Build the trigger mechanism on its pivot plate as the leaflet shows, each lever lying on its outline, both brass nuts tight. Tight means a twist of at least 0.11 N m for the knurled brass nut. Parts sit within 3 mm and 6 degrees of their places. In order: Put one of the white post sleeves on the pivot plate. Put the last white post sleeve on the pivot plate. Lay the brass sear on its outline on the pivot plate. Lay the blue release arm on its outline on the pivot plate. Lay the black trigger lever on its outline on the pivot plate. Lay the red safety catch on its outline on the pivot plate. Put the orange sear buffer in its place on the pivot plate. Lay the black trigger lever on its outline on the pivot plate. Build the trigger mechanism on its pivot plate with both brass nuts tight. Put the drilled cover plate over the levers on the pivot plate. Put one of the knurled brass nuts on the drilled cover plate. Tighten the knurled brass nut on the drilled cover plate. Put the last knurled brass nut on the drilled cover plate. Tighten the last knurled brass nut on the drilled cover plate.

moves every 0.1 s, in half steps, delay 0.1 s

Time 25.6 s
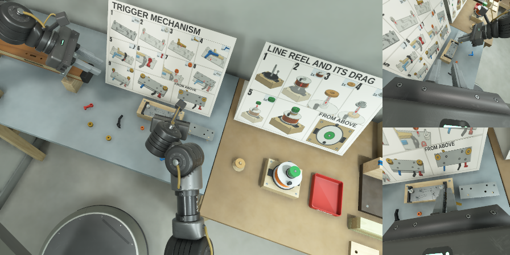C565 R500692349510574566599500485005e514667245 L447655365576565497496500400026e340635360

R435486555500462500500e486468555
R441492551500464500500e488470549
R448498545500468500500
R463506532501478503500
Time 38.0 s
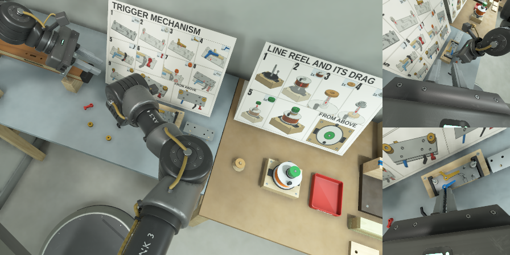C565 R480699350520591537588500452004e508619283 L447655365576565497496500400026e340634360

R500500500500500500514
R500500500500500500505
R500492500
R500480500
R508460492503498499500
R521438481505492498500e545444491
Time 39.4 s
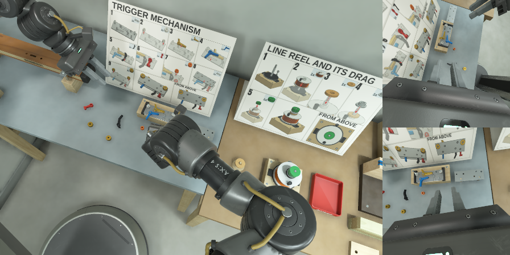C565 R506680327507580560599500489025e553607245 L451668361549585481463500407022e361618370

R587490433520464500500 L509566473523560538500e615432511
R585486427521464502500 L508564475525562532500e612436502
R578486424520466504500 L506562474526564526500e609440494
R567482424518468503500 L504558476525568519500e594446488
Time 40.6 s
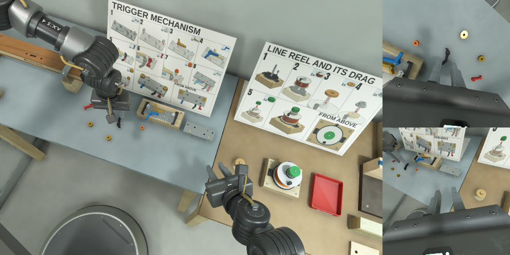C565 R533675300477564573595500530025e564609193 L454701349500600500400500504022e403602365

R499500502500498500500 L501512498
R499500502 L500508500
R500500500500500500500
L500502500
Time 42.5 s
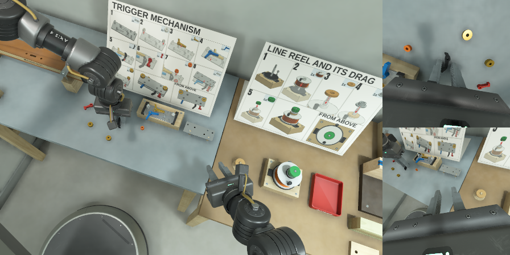C565 R533675300477564573595500530025e564609193 L454710349500600500400500507022e404608364

L500498500500500500478
hold
hold
hold
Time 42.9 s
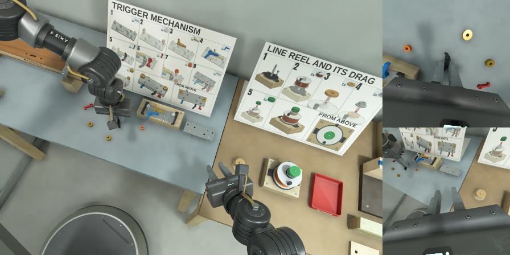C565 R533675300477564573595500530025e564609193 L454709349500600500400500507008e404608364

hold
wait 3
L500488500
L501474498500498500500
L510454498500480500500
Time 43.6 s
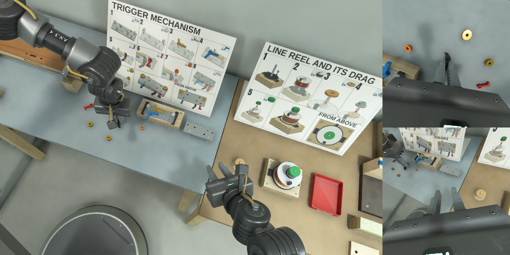C565 R533675301477564573595500530025e564609193 L454707349500600500400500506008e404606365

L521444496500460500500
L532448496500444500500
L539462495499432502500
L541474496499426502500
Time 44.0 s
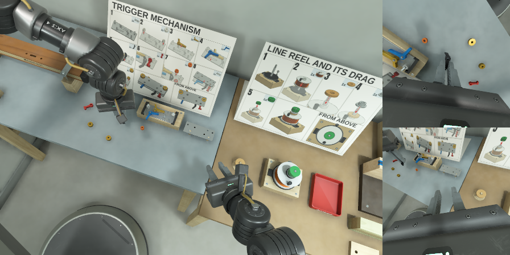C565 R533675300477564573595500530025e564609193 L461697348500600500407500464008e407602364

L541480496500424500500
L541484496500424500500e533494484
L538488497500424500500e538482481
L539488499502424501500e540476478
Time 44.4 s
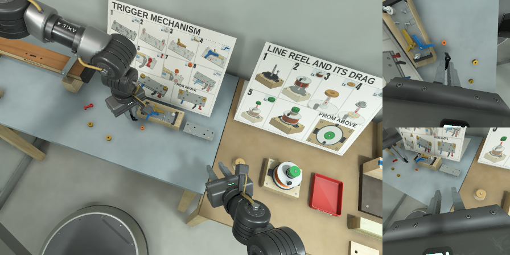C565 R533675301477564573595500530025e564609193 L468694348500600500433499426008e414601360

L539490499503424499500e535486480
L538494498501426498500e531500483
L538494498501424498500e532496481
L535494500500424500500e533498479
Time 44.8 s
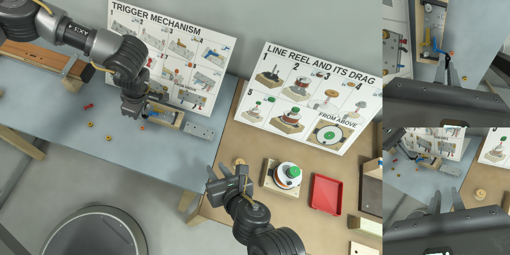C565 R533675300477564573595500530025e564609193 L476692347500600500480500402008e421599356

L535496500500426500500e529500478
L535496500500424500500e527502477
L533496499500424500500e529502478
L531496498500424500500e532494476
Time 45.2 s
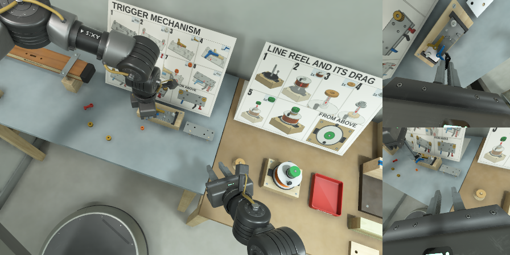C565 R533675300477564573595500530025e564609193 L483692347500600500533500406008e427599351

L530498500500426500500
L530498500501426498500e529502478
Re500504500 L529502497500426500500e526506474
L529502499500430500500e528506475
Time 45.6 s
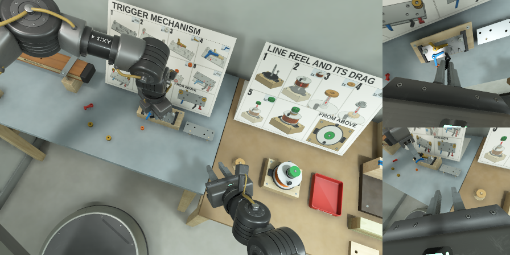C565 R533675301477564573595500530025e564608193 L489691347500600500576500435008e432599346

L523508497500438500500e524520480
L519506497501456498500
L508516497502474501500
L503514499500488500500
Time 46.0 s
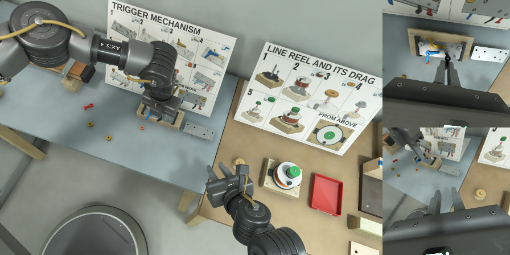C565 R533675300477564573595500530025e564609192 L493694346500600500593500464008e436603343

L500512500500496500500
L500510500
L500508500
hold
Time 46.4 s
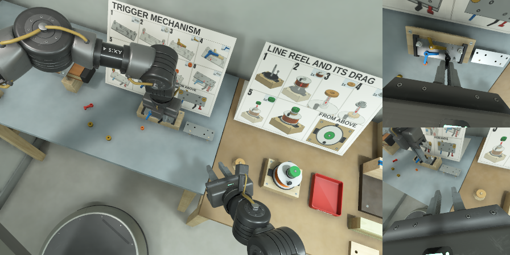C565 R533675300477564573595500530025e564609193 L493696346500600500594500465008e436604342

hold
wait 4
L497502501500498500500
L497504501
L498506499
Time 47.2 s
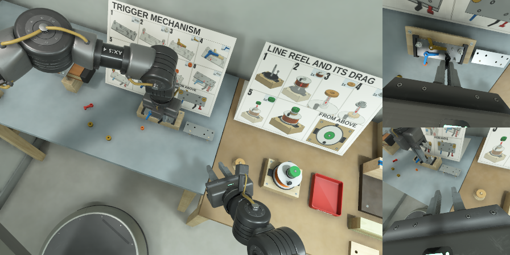C565 R533675300477564573595500530025e564609193 L493696347500600500594500465008e436605342

L500504500
L500504500
hold
L500502500
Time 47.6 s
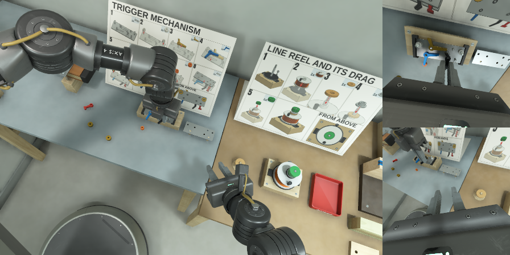C565 R533675300477564573595500530025e564609193 L493697347500600500594500465008e436605342

L500502500
L500504500
L500506500
L500508500
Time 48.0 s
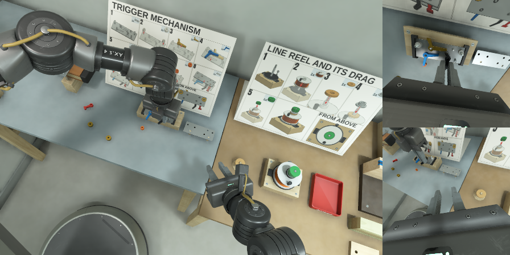C565 R533675300477564573595500530025e564609193 L493698347500600500594500465008e436606341

L500510500
L498510499
L498508499
hold
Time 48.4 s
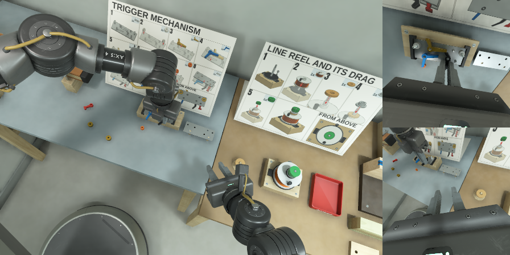C565 R533675300477564573595500530025e564609192 L493700347500600500594500465008e437607341

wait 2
L500500500500500500515
L500500500500500500504
L500494500
L500482500
L490464502503502499500
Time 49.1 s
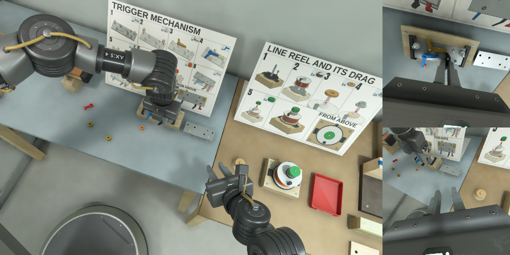C565 R533675301477564573595500530025e564609193 L493699347500600500594500465008e436606341

L474444506508508497500e467448542
L452444510516516494518e447432558
L431462514522522490500
L422482515525524487500
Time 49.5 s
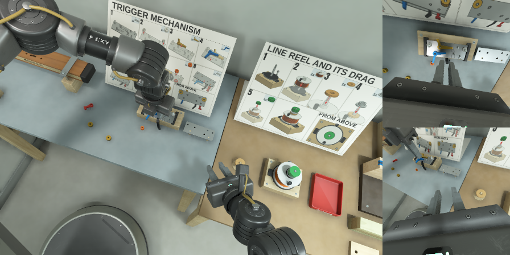C565 R533675300477564573595500530025e564609192 L484689348505599510590500456020e426595352

L419494516525524487500
L420502514526526485500
L420506514524526484500
L420508514522526483500
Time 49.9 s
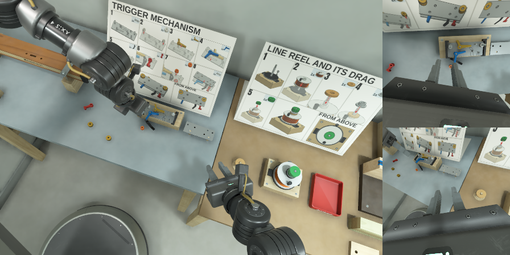C565 R533675300477564573595500530025e564609192 L466689352521594527579500439027e410593362

L418510513523526481500
L423514518521526481500
L429520524520524478500
L437524530517524479500e358548529
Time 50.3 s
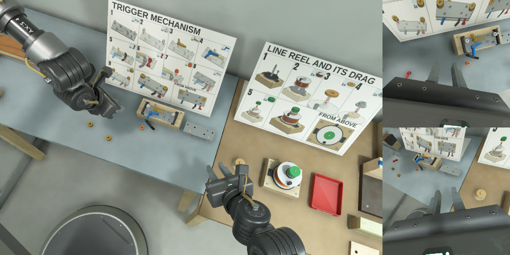C565 R533675300477564573595500530025e564609192 L453691355537586535569500427027e390599370

L440526529517522479500
L443524528515520480500
L436522523515520480500
L431516519514522478500
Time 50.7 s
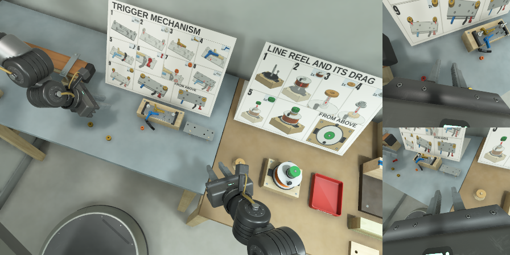C565 R533675301477564573595500530025e564609192 L441697360552577537558500418027e357611371

L424512511515522476500
L420506503515522476500
L432504495513518479500
L458506491509512484500
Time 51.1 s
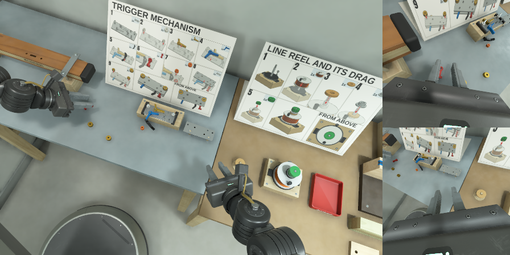C565 R532675300477564573595500530025e564609192 L424699361568564535545500411027e328619361

L480510491
L494514498502504496500
L500512500501502498500
L500510500
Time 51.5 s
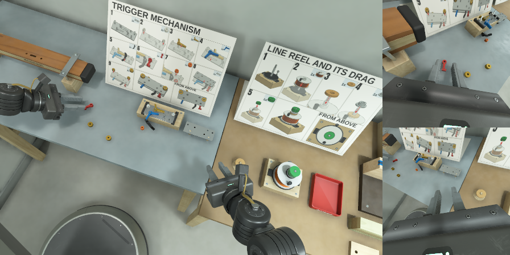C565 R533675301477564573595500530025e564609192 L423701360571562534543500410027e324622359

hold
hold
L502500501
hold
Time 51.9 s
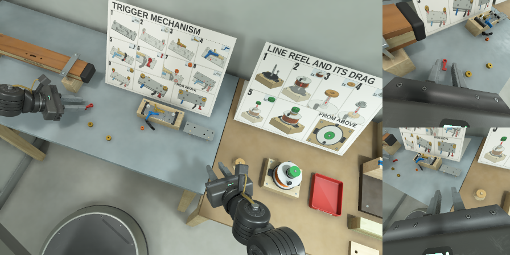C565 R533675300477564573595500530025e564609192 L423702360571562534543500410027e325622359

hold
hold
L500504500e507500503
L500510500
L502518501500502500500
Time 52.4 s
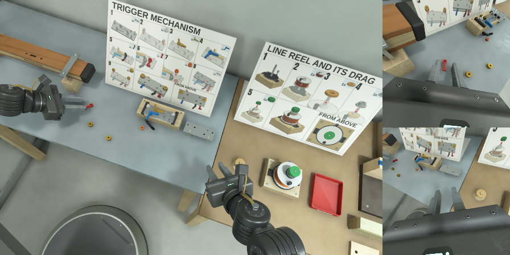C565 R533675300477564573595500530025e564609192 L423702360571562534543500410027e326622359

L502524501
L501522498e500520494
L500516500e495518491
L498508499
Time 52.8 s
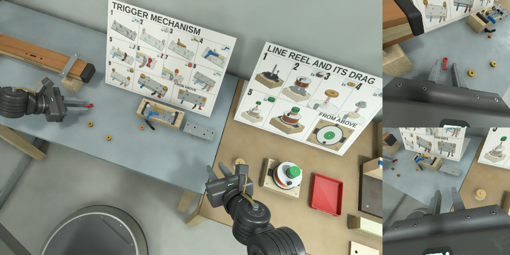C565 R533675301477564573595500530025e564609192 L423707360571562533542500409027e326626358

hold
hold
L500500500500500500474
hold
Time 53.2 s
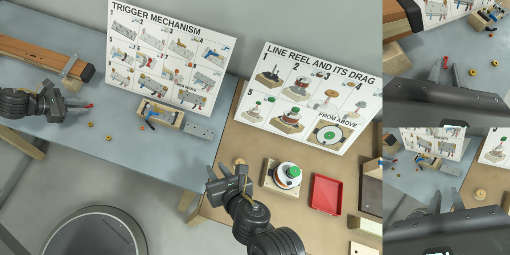C565 R533675301477564573595500530025e564609192 L423707360571562533542500409018e326626358

L500500500
hold
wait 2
L502490505
L506482511
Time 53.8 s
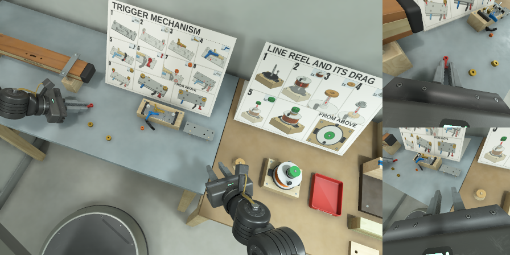C565 R533675300477564573595500530025e564609192 L423707360571562533542500409011e326626358

L528478516500494500500
L554480516500486500500
L576482510500480500500
L589484501500476500500
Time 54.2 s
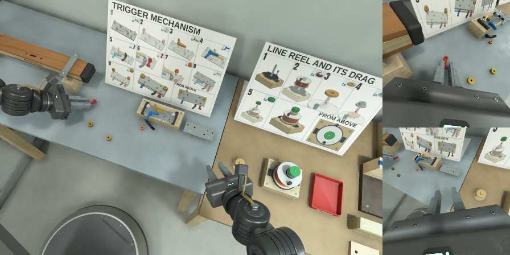C565 R533675300477564573595500530025e564609192 L430703363569562538548500412011e333627361

L592484487500474500500e605538518
L597480476500472500500e618540513
L595472466500470500500e624540505
L593466459500468500500e622544493
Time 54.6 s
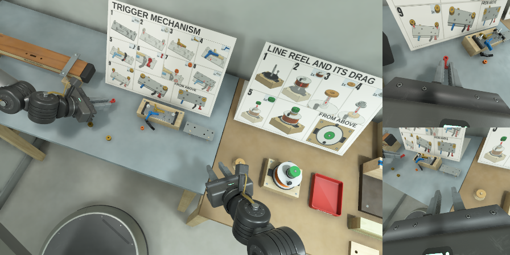C565 R533675301477564573595500530025e564609193 L449699360561562549563500422011e356635364

L587458452500466500500
L581454452502464501500
L585460458500464500500
L596472467500464500500
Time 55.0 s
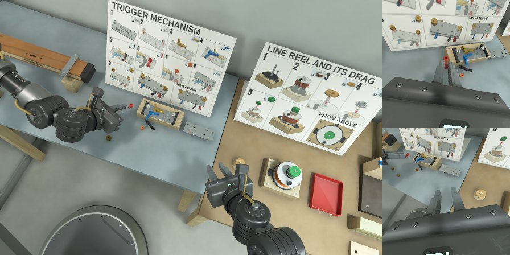C565 R533675301477564573595500530025e564609193 L467691351548561563579500439011e381645358

L600486473500466500500
L604490474502466501500
L596498478502468501500
L585506479500472500500
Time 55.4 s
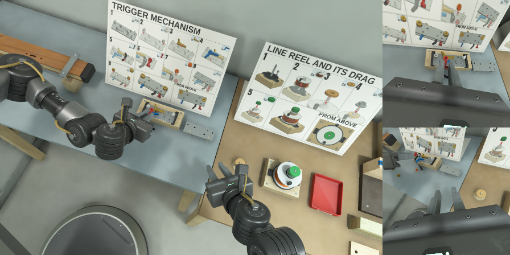C565 R533675301477564573595500530025e564609193 L490688345529562573593500463011e407651344

L556516487500482500500
L528522495501490498500
L508520501501498498500
L501514503
